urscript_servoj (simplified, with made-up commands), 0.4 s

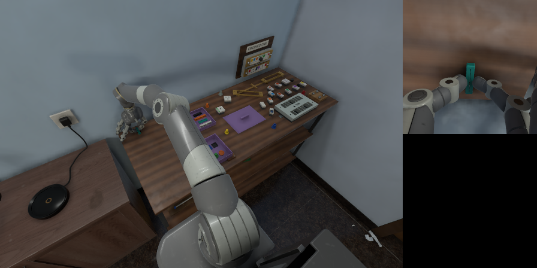R joints 11 75 36 47 -59 72 -94, 829 32 24, 9 1 -100, -1 100 1, 7, tips 0 -17 176, 30 107 171, 0 14 177, -30 107 169. Torso joints 817. Base. Camera 4 114 842, 54 -36 -76, -55 -83 0
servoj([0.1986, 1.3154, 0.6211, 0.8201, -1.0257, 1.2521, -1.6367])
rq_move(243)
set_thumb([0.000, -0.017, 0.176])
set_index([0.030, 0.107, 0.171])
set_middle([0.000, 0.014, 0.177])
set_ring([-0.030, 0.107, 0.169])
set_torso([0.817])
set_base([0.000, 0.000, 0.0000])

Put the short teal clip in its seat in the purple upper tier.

servoj([0.2086, 1.2646, 0.6177, 0.8446, -1.0104, 1.2867, -1.6224])
rq_move(255)
set_thumb([0.000, -0.008, 0.172])
set_index([0.030, 0.109, 0.169])
set_middle([0.000, 0.000, 0.172])
set_ring([-0.030, 0.096, 0.176])
set_base([0.000, 0.000, -0.0003])
